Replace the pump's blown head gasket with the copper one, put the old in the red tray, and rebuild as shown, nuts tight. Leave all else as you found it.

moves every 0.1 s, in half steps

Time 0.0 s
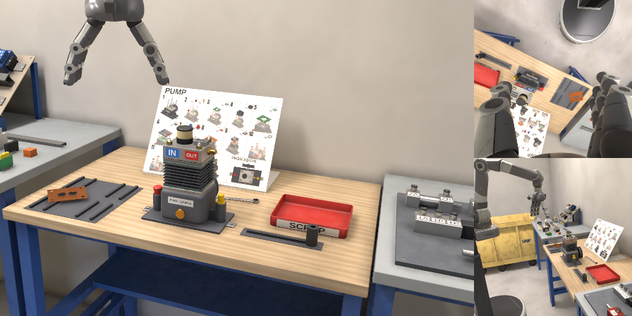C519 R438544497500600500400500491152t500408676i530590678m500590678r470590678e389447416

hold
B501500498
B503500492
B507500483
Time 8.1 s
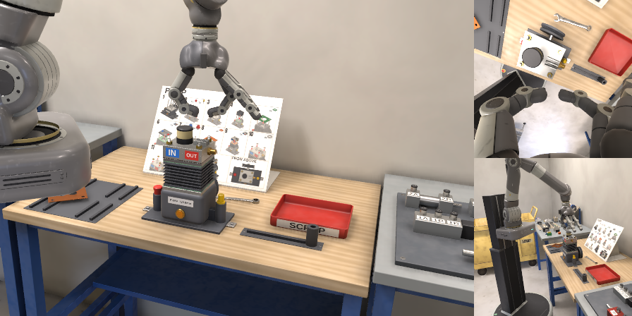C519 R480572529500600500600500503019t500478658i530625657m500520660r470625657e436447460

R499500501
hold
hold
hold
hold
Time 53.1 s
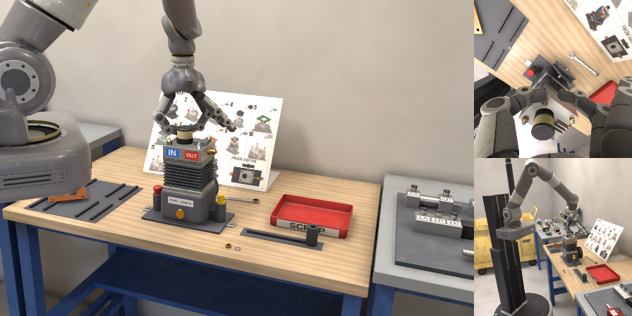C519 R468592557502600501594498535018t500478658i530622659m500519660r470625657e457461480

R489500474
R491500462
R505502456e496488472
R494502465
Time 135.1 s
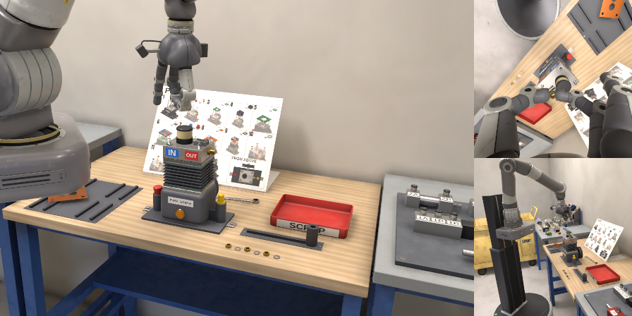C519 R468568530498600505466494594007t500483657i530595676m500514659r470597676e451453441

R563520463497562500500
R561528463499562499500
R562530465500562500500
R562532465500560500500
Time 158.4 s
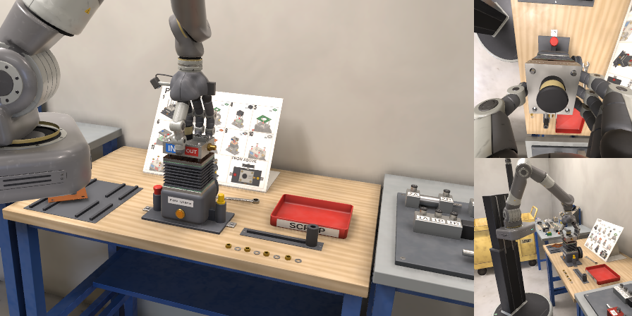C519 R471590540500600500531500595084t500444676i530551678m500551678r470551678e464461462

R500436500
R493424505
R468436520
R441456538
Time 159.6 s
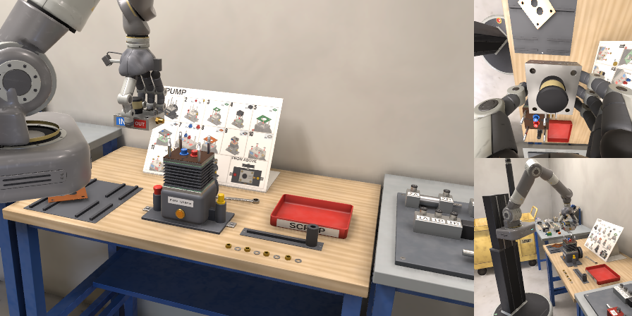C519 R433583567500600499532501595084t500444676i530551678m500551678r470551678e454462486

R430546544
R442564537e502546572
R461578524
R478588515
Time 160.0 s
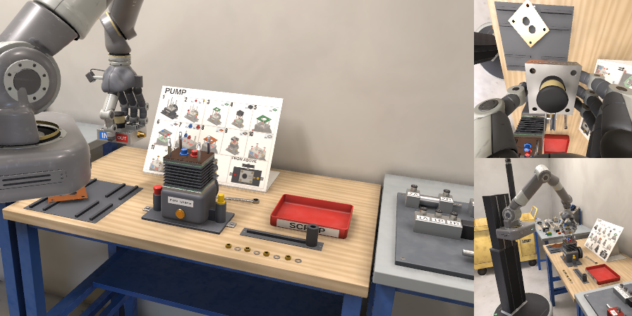C519 R420598576501600499531501595084t500444676i530551678m500551678r470551678e454472503

R490594505
R497594500
R503592497
R504584498e509552538
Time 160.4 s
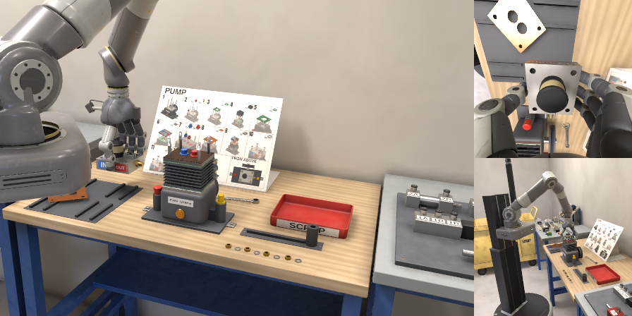C519 R419620577500600499531501595084t500444676i530551678m500551678r470551678e455483515

R501570499
R501554499
R500536497
R501522499
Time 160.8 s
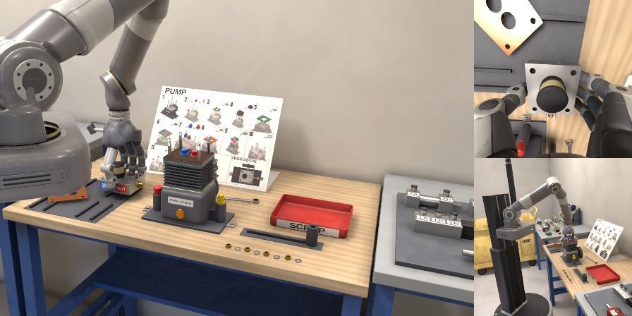C519 R419634577500600500531500595084t500444676i530551678m500551678r470551678e455492521

R501508499
hold
hold
hold
R500500500t500519498i500489499m500489499r500489499
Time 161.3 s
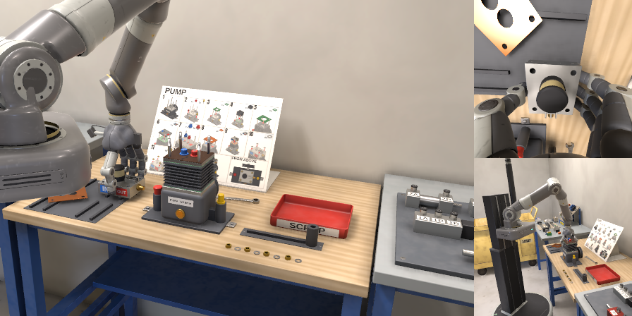C519 R419636577500600500531500595084t500444676i530551678m500551678r470551678e455493521

Rt500501500i500500501m500500501r500500501
Rt500499500i500502500m500502500r500502500
Rt500498500i500503500m500503500r500503500
Rt500497500i500504500m500504500r500504500
Rt500493500i500508500m500508500r500508500
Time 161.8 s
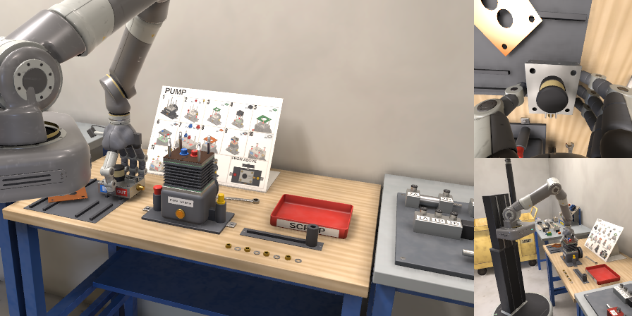C519 R419636577500600500531500595092t500440676i530555678m500555678r470555678e455493521

Rt500491500i500509500m500509500r500509500
Rt500495500
hold
hold
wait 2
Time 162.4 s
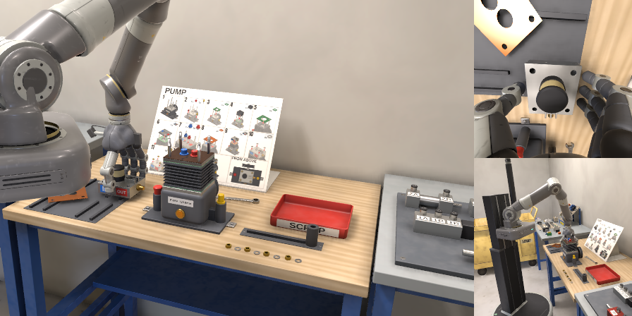C519 R419636577500600500531500595105t500434676i530563678m500563678r470563678e455493521

R501492499
R501478499
R500460500
R499444499
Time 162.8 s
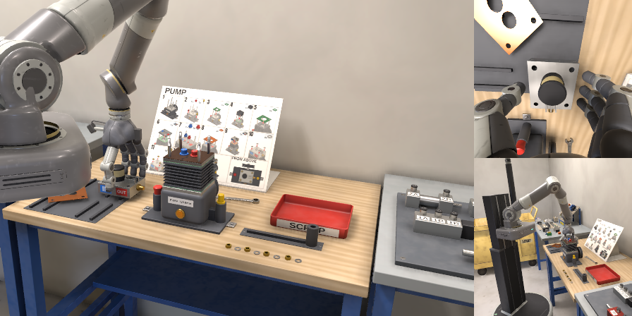C519 R419631577500600500531500595105t500434676i530563678m500563678r470563678e455490519

R505428494
R515416489e512450449
R527412482
R543416471
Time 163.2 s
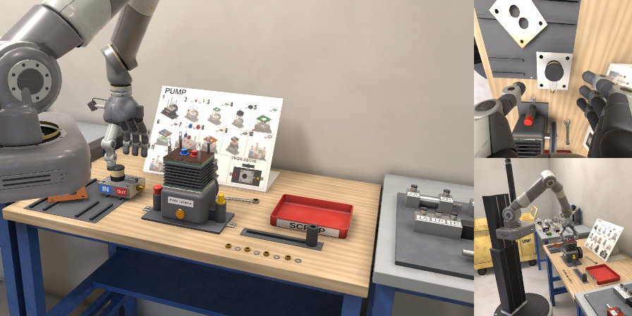C519 R422613574500600501531499595105t500434676i530563678m500563678r470563678e456478508

R555424464
R563436458
R569442454
R572444454500500500500e515464419
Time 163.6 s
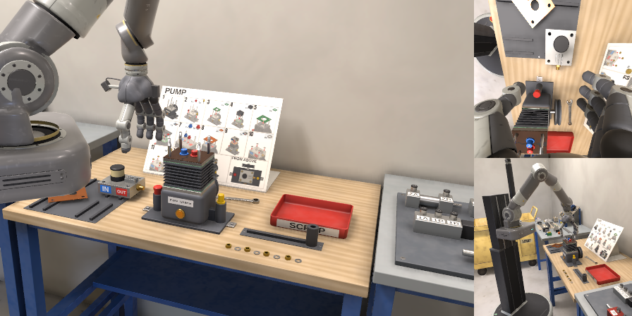C519 R436598565500600501531499595105t500434676i530563678m500563678r470563678e458467491

R570444453
R570444453
R569444454
R569444454
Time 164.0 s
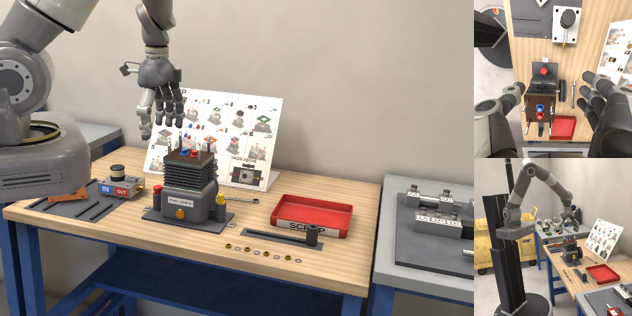C519 R451585555500600502531498595105t500434676i530563678m500563678r470563678e458459473

R572446454500500500500
R572446454e486480436
R563464458e495490449
R555494464
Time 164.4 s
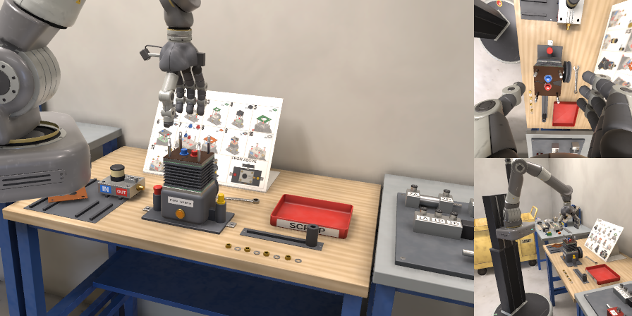C519 R466574544500600502531498595106t500434676i530563678m500563678r470563678e455455459

R539518476
R519530488
R506528497
R500520500
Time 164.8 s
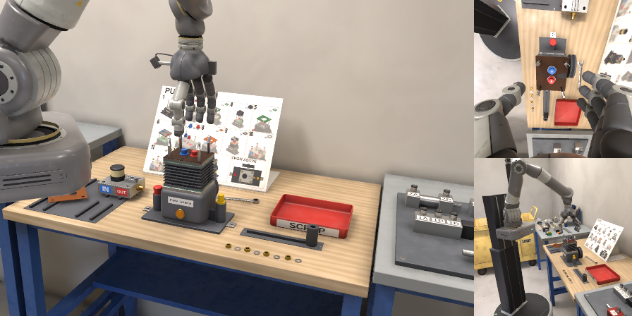C519 R472579541500600502531498595106t500434676i530563678m500563678r470563678e458457458

R499512501
R500506500
hold
hold
hold
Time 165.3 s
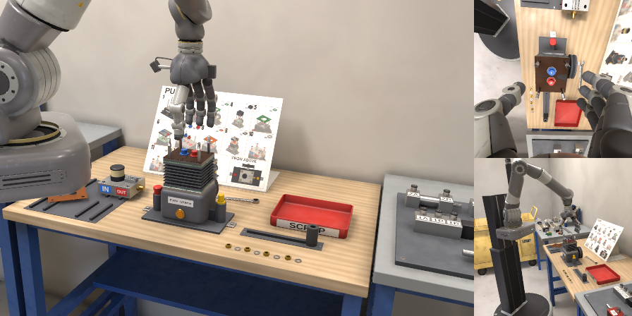C519 R472581541500600501531498595106t500434676i530563678m500563678r470563678e459457458

hold
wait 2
R499528499t500513500i500492500m500492500r500492500
R499554499t500515500i500488500m500489500r500489500
R501560501i500488500m500488500r500488500
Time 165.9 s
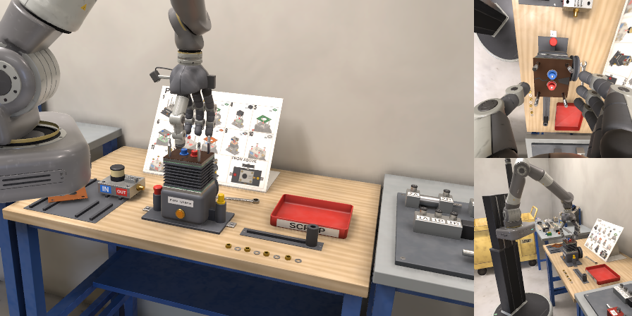C519 R471589541500600501531499595086t500445676i530554678m500555678r470555678e461459461

R500552500t500499500i500501500m500500499r500500499
R499538499t500509500i500496500m500496500r500496500
R499524499t500498500m500496500r500496500
R500512500t500503500
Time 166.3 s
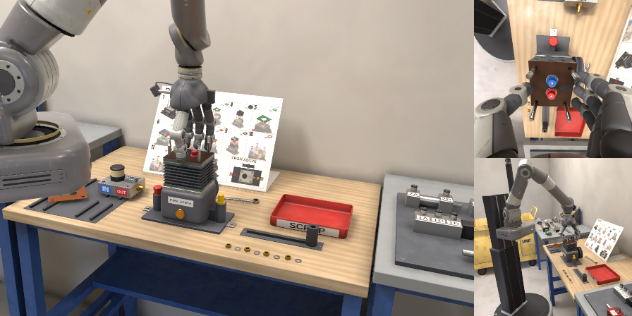C519 R471596541500600501531499595078t500448676i530550678m500550678r470550678e466463465

Rt500512499i500494500m500493500r500493500
Rt500523496i500489499m500489499r500489499
Rt500499500i500501500m500501500r500501500
Rt500500501i500497500m500497500r500497500
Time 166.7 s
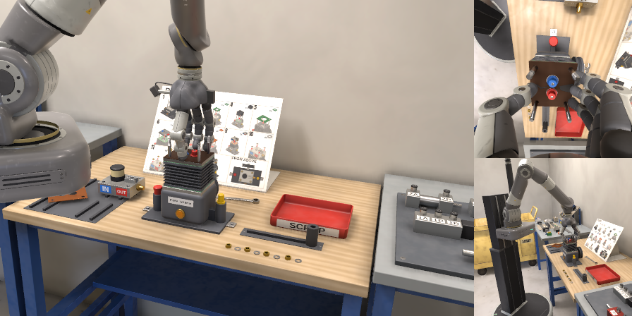C519 R471596541501600502531498595064t500457675i530545678m500545678r470545678e466463465

Ri500495500m500500501r500500501
Rt500499501i500495500m500500501r500500501
Ri500495500m500501500r500501500
Rt500503500i500499500m500498500r500498500
Rt500508499i500496499m500495499r500495499
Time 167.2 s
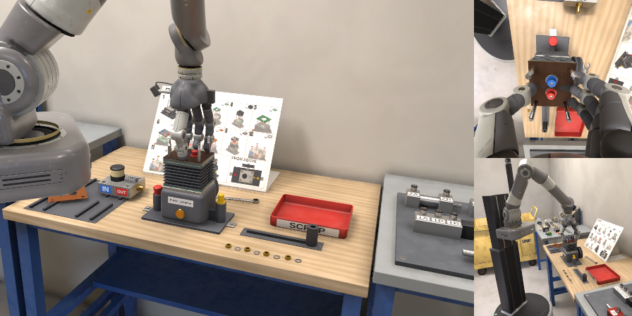C519 R471596541500600501531499595064t500457676i530542678m500544678r470544678e466463465

Rt500514498i500493499m500492499r500492499
Rt500515497i500492499m500493499r500492499
Rm500493499r500493499
hold
R501502499
R501492499e501500490
R500480500
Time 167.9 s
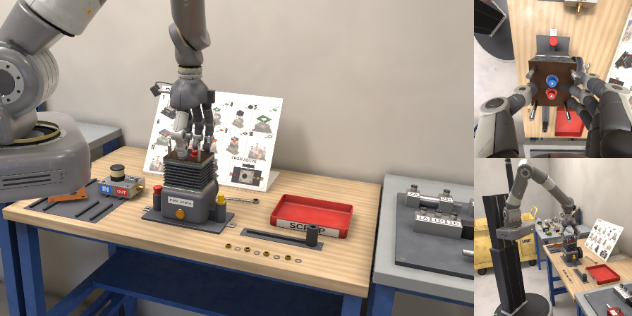C519 R471596541500600501531499595061t500458676i530542678m500542678r470542678e466463464

R500464500
R500450500
R503432500500502500500
R511420499500504500500
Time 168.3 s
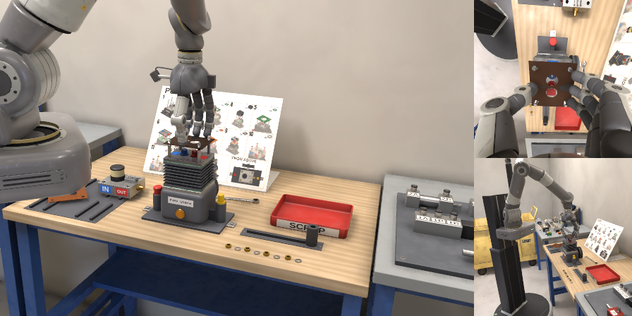C519 R472585541501600502532498595061t500458676i530542678m500542678r470542678e460458460

R541432502500516500500
R574456505500530500500e510504492
R597492507499538501500
R602520507499542501500
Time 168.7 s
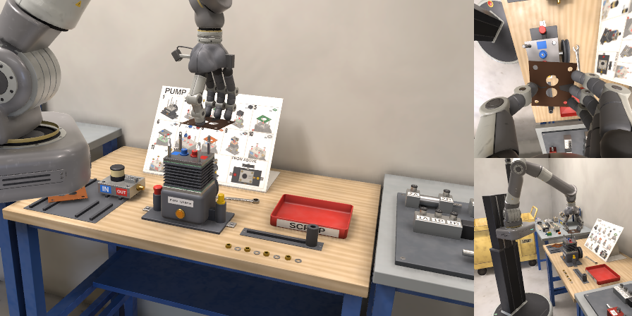C519 R486575541501600502550498587061t500458676i530542678m500542678r470542678e460458458

R601532508500542500500
R601532508501542499500
R604532505501542499500e548544519
R604532505500542497500e548548522
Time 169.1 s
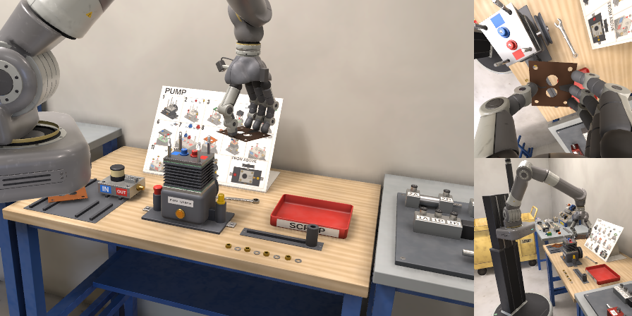C519 R509582543500600501575499566061t500458676i530542678m500542678r470542678e471467462

R602532507500542497500
R601532508501542499500
R604532508501542499500
R602534507500542497500
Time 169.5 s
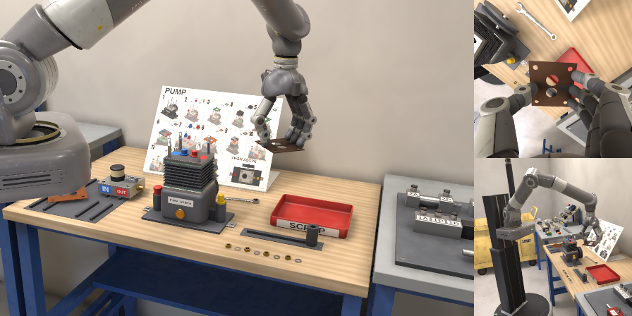C519 R532589544500600501593499538061t500458676i530542678m500542678r470542678e481479469

R597544507500544497500
R587556509500548497500e538574532
R571574505500550497500
R553588505501548499500
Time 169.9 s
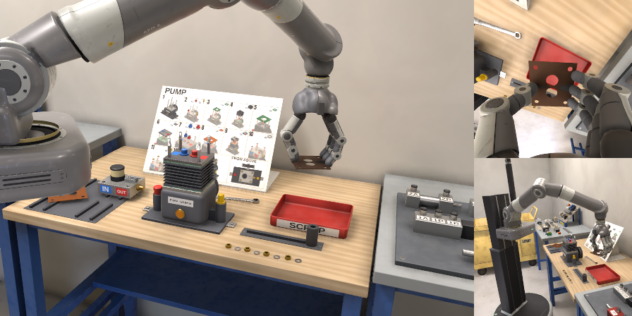C519 R551602545501600499600499502061t500458676i530542678m500542678r470542678e490496477

R529588504501542499500
R511580502501536496500
R501562501501526496500
R500544500501516499500
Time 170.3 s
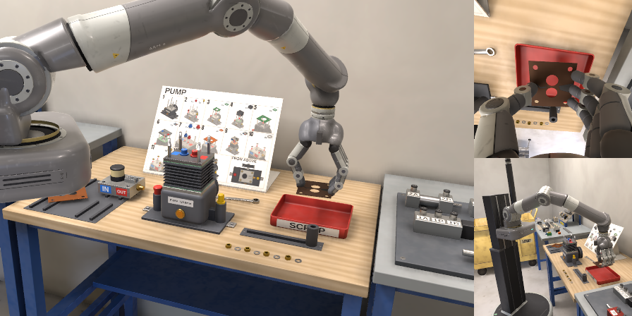C519 R555619545501600499597499474061t500458676i530542678m500542678r470542678e493507481

R500526500500510500500
R500516500500506500500
R499508501501504499500
hold
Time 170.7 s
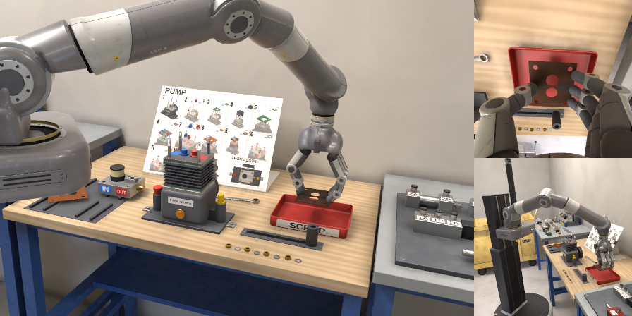C519 R556624545501600500595498469061t500458676i530542678m500542678r470542678e494509482

hold
hold
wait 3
R500524492
R499550486
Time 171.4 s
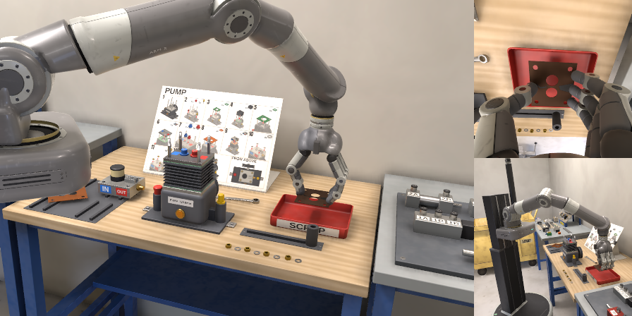C519 R556626545502600500595498469061t500458676i530542678m500542678r470542678e494510482

R499558489
R500550497e511536502
R500538500
R501526499
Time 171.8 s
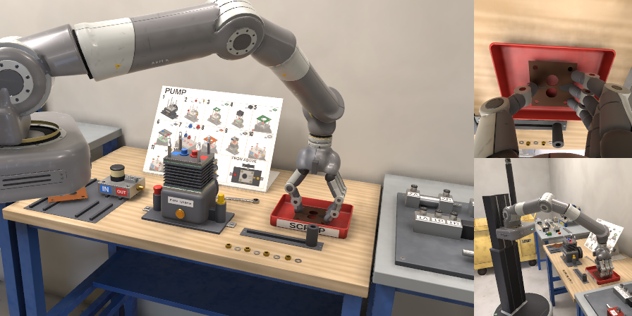C519 R555637543501600500595499469061t500458676i530542678m500542678r470542678e496517482

R500510500
hold
hold
hold
R500500500
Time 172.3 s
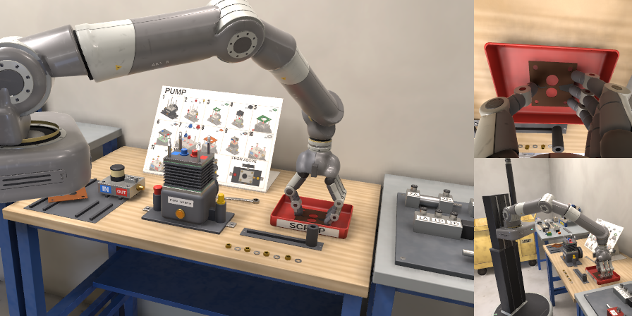C519 R555639543502600500595498469061t500458676i530542678m500542678r470542678e496518482

Rt500509498i500495499m500496499r500496499
Rt500499500i500502500m500502500r500502500
Rt500492500i500506500m500506500r500506500
Rt500490500i500506500m500506500r500506500
Ri500505500m500505500r500505500
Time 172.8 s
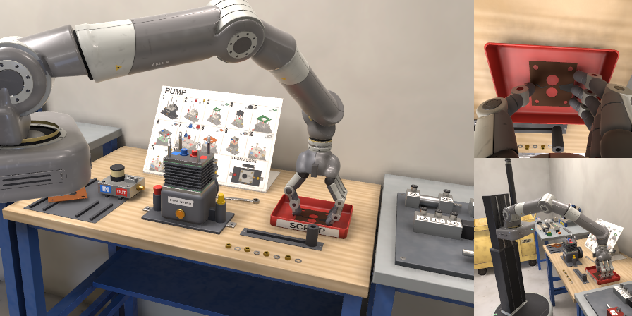C519 R555639543502600500595498469073t500451676i530547678m500547678r470547678e496518482

Rt500496500i500502500m500502500r500502500
hold
R500498500
R500484500
R500468500
